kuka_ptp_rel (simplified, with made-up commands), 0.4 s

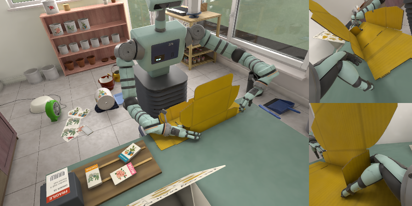R joints 31 13 3 87 93 -74 22, 560 -91 792, -13 85 -51, 96 24 16, 81, tips 21 -12 103, 18 89 104, 4 90 105. L joints 53 53 -29 77 124 -89 -33, 570 242 813, 1 -8 -100, -19 98 -8, 66, tips 13 0 105, 18 -78 105, 3 -79 105. Torso joints 174. Base. Camera 1093 -465 1467, -75 28 -60, 41 91 -9

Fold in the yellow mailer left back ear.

R: PTP_REL {A1 -0.08, A2 -0.02, A3 -0.06, A4 0.24, A5 -0.12, A6 0.02, A7 0.14}
R: GRIP(74.3)
R: SET_thumb({thumb_x 1.0, thumb_y -0.1, thumb_z 0.9})
L: PTP_REL {A1 0.28, A2 -2.19, A3 -1.88, A4 4.54, A5 -4.72, A6 3.75, A7 4.59}
L: GRIP(66.1)
